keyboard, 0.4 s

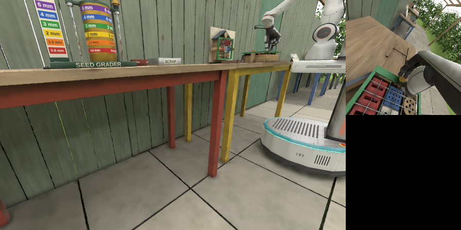R 948 -110 1569, 1 100 3, 85 -3 53, 16, tips 17 48 176, 34 84 178, 9 87 178, -14 57 86, -30 57 77. Base. Camera 807, -1 33 94, 100 2 0

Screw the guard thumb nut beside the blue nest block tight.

> f1 w2 e30 l1 x16 thumb 2 1 -1 middle 0 -1 -1 ring -1 1 -4 little 0 1 -3
